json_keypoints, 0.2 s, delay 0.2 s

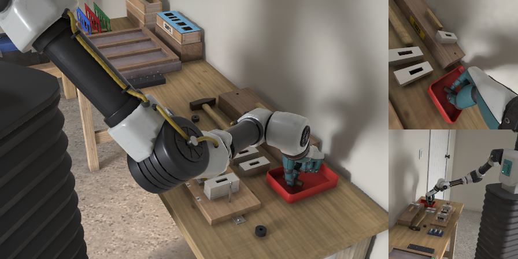R 403 -555 826, -1 -1 -100, 97 -25 0, 2, tips 15 35 124, 16 58 125, 7 45 62, -10 42 56, -22 41 51. Base. Camera -444 -652 1504, 77 32 -55, 40 -92 1
{"arm": {"points": [403.9, -554.6, 945.9, 392.6, -552.6, 825.9, 413.7, -558.0, 825.8], "thumb": [15.2, 34.6, 123.9], "index": [15.8, 58.0, 125.2], "middle": [6.8, 44.9, 62.4], "ring": [-9.6, 42.0, 56.1], "little": [-21.8, 41.5, 50.6]}, "base": [0.0, 0.0, 0.000]}

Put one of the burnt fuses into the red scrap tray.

{"arm": {"points": [403.3, -554.3, 939.4, 393.1, -552.5, 819.4, 412.4, -557.5, 819.4], "thumb": [17.0, 48.3, 119.1], "index": [18.8, 44.1, 120.3], "middle": [6.8, 44.9, 62.2], "ring": [-10.5, 41.9, 55.8], "little": [-21.5, 41.5, 50.5]}}
